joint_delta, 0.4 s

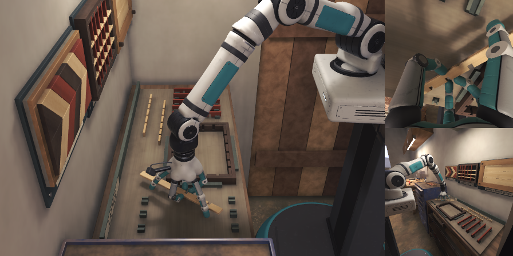R joints -33 59 81 0 40 153, 573 339 46, 0 0 -100, -50 -87 0, 21, tips 0 -19 132, 100 -33 139, 11 15 132, -10 15 132, -99 -32 140. Torso joints 746. Base. Camera 463 1218 881, 8 -83 -56, -100 -9 -1

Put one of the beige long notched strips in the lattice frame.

R501484509500507499485t500504497i502499499m500496498r501496498l498499499
